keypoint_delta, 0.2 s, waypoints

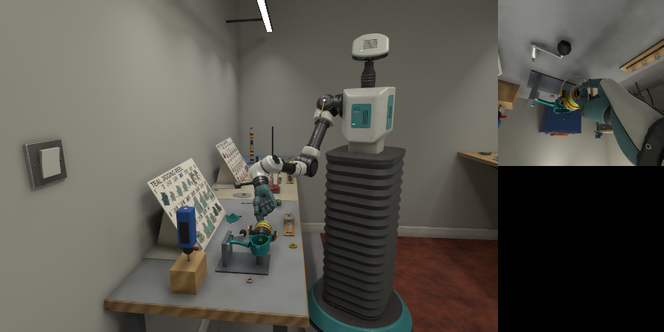R 29 381 969, -15 0 -99, 34 94 -5, 0, tips 32 78 95, 29 103 123, 5 40 64, -10 37 59, -22 37 55. Base. Camera 1300, 0 21 98, 100 2 0

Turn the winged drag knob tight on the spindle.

R515499497500501500500501500t500500500i500504498m500499501r500500500l500500500 B500500500
